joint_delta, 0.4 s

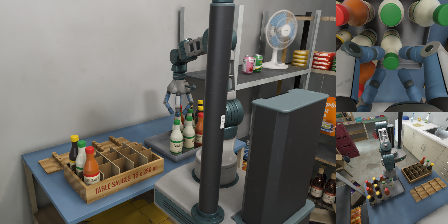R joints 55 -44 4 111 0 65 -56, 478 -196 190, 0 0 -100, 70 72 0, 39, tips 0 -29 157, 30 0 157, 0 29 157, -29 0 157. Torso joints 589. Base. Camera -469 641 613, 73 -60 -32, -63 -78 1

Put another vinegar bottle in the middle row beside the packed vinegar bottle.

R522472524516500459507485t500510498i488500497m500488497r512500497 B500500500
